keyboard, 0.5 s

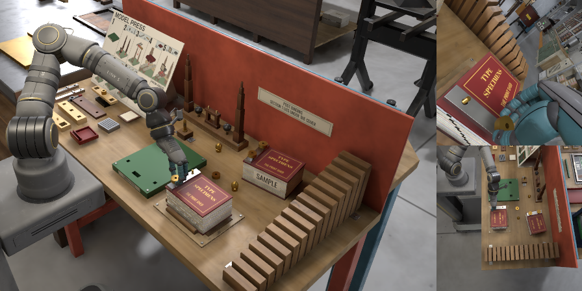R -91 780 896, -4 100 -4, 58 -1 -82, 18, tips 12 25 104, 18 54 105, 3 56 105. Base. Camera 1765, 2 60 80, 100 -3 0

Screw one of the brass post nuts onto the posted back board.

> s3 e59 x15
